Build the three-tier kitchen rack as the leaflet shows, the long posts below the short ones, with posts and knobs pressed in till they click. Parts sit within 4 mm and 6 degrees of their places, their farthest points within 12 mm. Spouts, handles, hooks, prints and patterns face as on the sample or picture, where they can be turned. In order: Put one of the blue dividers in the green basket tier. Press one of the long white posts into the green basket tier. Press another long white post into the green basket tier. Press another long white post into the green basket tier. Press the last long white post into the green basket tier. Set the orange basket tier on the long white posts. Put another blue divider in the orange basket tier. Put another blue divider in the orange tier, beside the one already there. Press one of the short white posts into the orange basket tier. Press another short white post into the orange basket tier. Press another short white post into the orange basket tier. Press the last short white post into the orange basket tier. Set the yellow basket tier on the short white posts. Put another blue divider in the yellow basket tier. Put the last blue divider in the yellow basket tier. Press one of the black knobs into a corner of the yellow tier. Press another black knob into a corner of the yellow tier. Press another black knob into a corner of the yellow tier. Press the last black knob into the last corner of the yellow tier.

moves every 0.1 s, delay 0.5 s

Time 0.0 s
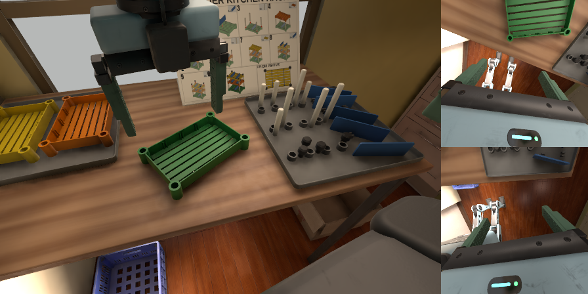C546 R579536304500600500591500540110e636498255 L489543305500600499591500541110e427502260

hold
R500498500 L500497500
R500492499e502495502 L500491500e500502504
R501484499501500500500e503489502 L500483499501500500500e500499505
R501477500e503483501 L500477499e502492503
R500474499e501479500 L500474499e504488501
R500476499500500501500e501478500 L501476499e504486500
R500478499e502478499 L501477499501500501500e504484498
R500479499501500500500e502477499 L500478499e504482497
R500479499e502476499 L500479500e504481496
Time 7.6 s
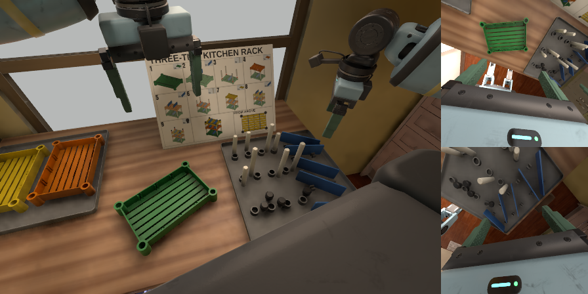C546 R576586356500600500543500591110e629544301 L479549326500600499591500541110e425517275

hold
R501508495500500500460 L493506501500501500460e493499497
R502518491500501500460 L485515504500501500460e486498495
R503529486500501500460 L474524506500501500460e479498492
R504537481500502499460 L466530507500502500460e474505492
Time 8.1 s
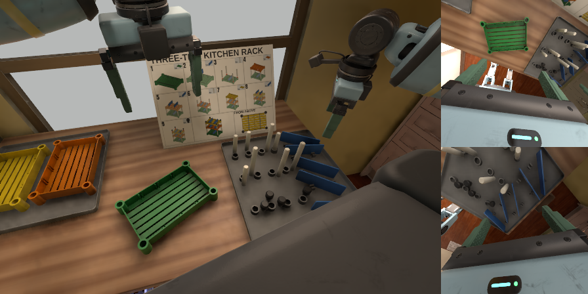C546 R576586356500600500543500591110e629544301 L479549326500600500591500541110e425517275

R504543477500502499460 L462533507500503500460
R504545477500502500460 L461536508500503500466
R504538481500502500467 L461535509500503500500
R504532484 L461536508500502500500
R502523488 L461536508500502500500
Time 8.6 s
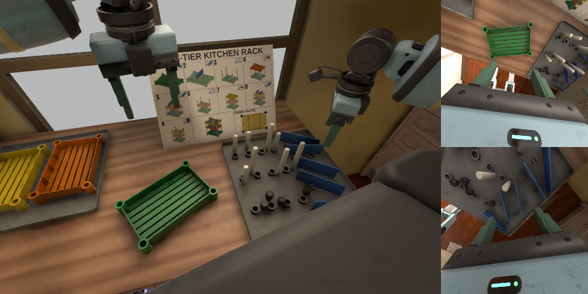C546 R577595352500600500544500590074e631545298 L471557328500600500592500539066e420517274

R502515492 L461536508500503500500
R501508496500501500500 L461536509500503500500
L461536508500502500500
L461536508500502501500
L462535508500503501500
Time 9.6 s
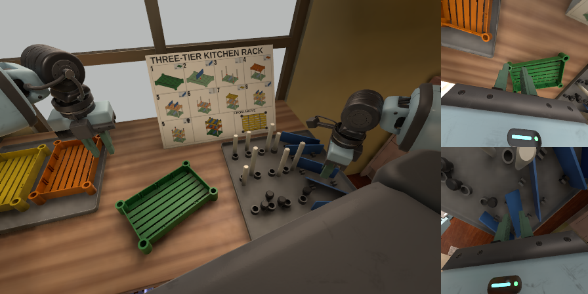C546 R579619339501600500547500588020e636546290 L429596337500600499595500530024e398538267

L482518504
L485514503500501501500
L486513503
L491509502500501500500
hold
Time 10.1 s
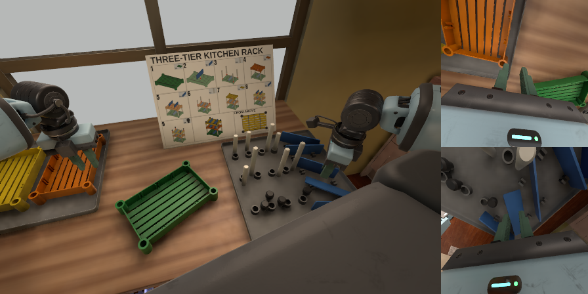C546 R579618339501600500547500588020e636546290 L409614341501600499597499526024e396549266

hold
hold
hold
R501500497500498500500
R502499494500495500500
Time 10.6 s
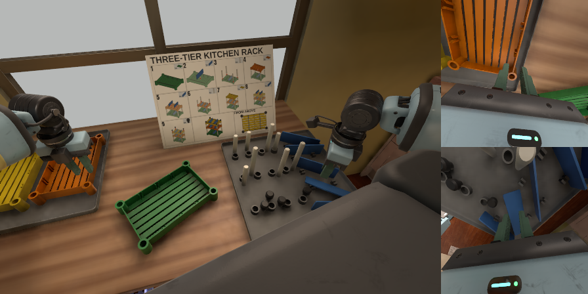C546 R579619339501600500547500588020e636546290 L403620343500600499597500524024e397553267

R503498489500492500500
R505497484500490500500
R506497480500487500500
R507496478500485500500
R507497477500484500500
R506499477500484501500
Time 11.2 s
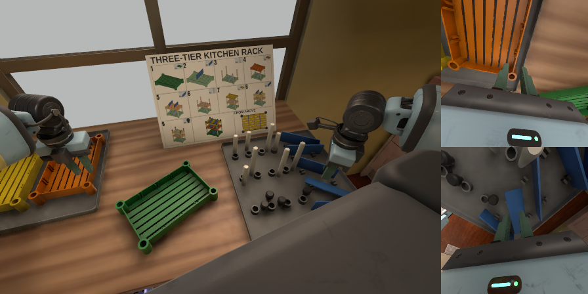C546 R580618337501600500541500591020e637545288 L403620342500600499597500524024e397553267

R506502480499487500500
R505503484499490500500e504498487
R503503489500492500500e503500490
R502503493500495500500
R501503496
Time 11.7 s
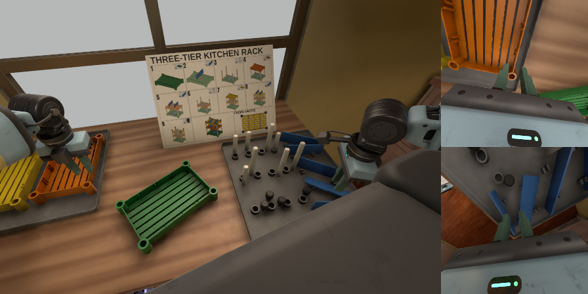C546 R583617326500600500517500599020e641542280 L403620343500600499597500524024e397553267

R501501499500499500500
hold
hold
hold
R500506500
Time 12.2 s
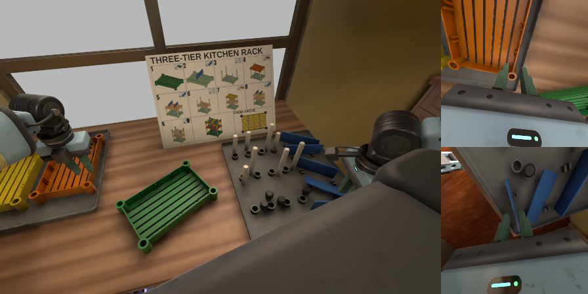C546 R585618319500600499502501600020e643541273 L403620343500600499597500524024e398553267

R500512500
R500517501
R500520500
R500518500
R500514500
R499508500
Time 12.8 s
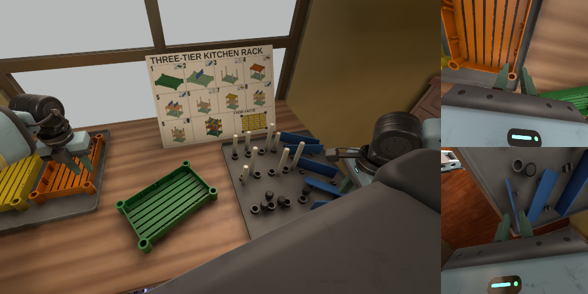C546 R585619319500600500501500600020e643541273 L403620343500600499597500524024e398553267

R500503500
hold
R500499500500500500480
hold
R500500500
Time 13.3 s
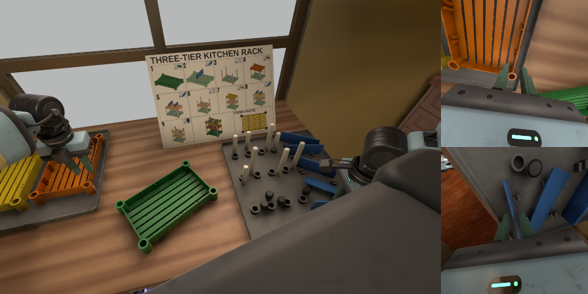C546 R585628319500600500501500600020e642542277 L403620343500600499597500524024e398553267

hold
hold
hold
R500491500
R500482500
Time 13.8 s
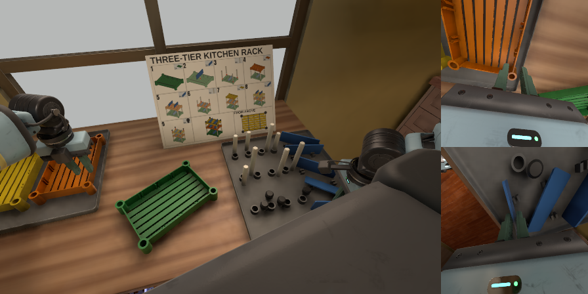C546 R585629319500600500501500600004e642542277 L403620343500600499597500524024e398553267

R496478500500501500500
R489480500500503500500
R474482501500505500500
R460483502500508500500
R451486503500510500500
R447489503500510500500
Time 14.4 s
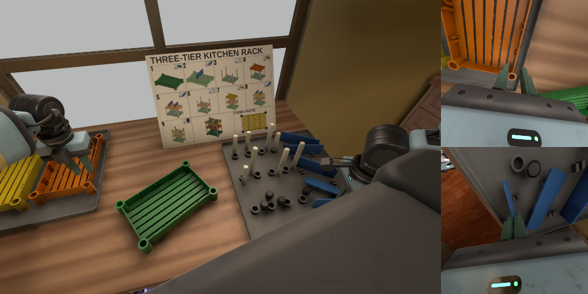C546 R585625319500600500501500600002e642541276 L403620343500600499597500524024e398553267

R446492503500510500500
R446494503500511500500e462515552
R445496503500512501500e457512549
R445496503500511501500e453511545
R445497502500511500500e449511541
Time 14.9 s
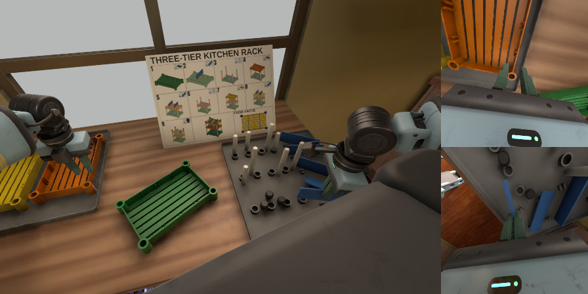C546 R569615320500600500513500599002e638545288 L403620343500600499597500524024e398553267

R445498503500511500500e447509536
R445498503500511500500
R445499503500511501500
R445499503500511501500
R445500503500511501500
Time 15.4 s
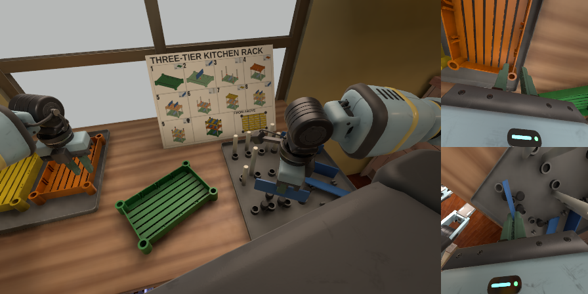C546 R539612321500600500532500595002e616553315 L403620342500600499597500524024e397553267

R445501503501511500500
R445502503501511500500
R445502502500511501500e447501503
R446503502500511501500e449500499
R452504503500510501500
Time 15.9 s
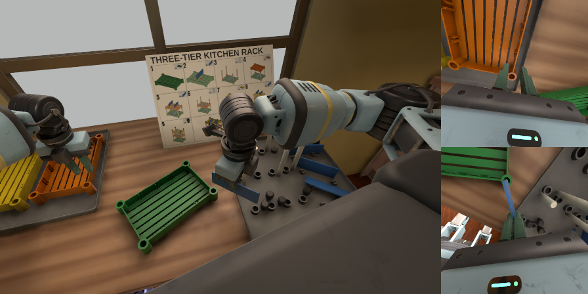C546 R509611323500600500552500586002e586558331 L403620342500600499597500524024e397553267

R460505502500508501500
R474508502500505501500
R486509502500503500500
R495508501
R498505500
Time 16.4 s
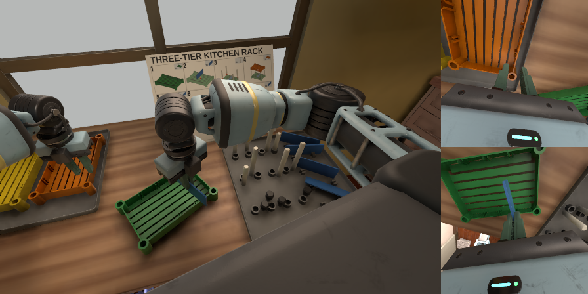C546 R479612324501600500568500573002e556560334 L403620342500600499597500524024e397553267

hold
hold
hold
hold
hold
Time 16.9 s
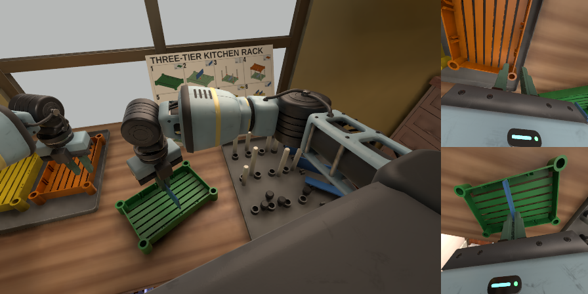C546 R466616325500600500575500566002e543562331 L403620343500600499597500524024e397553267

R500506499
R500511497
R500513497
R500511499
R500512500
R500513500
R500513500
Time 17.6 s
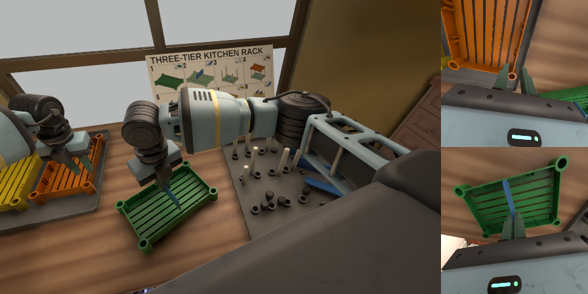C546 R466618325500600500575500566002e543563331 L403620343500600499597500524024e397553267

R500511501
R500507500
R500502500
hold
hold
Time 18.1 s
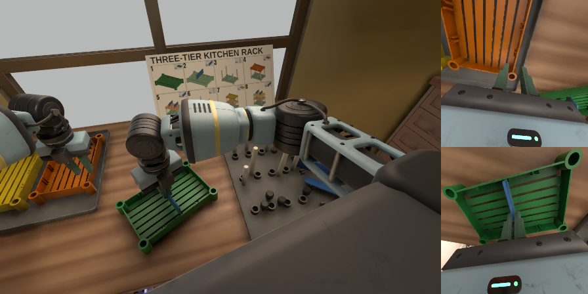C546 R466625324500600500575500567002e543566330 L403620343500600499597500524024e397553267

hold
R500501500499500500518
hold
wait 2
R501495500500500499512
R502487501
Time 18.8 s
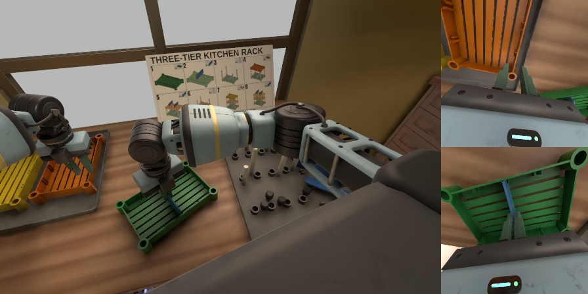C546 R466627324500600500575500567002e543568330 L403620343500600499597500524024e397553267

R504480501e504487504
R506477502e507485505
R510476504
R514476506
R521474510
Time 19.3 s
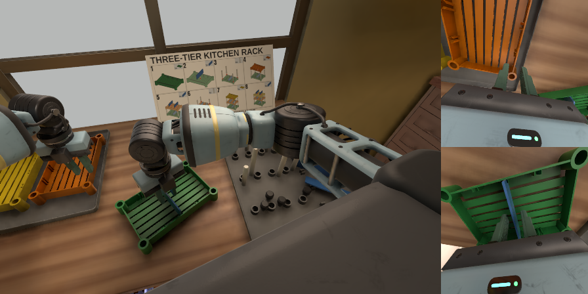C546 R466627324501600500575500567033e543568330 L403620343500600499597500524024e397553267

R530472513500499500500
R538473515
R542477517500500500500
R544481518e543488501
R545485519e544489498
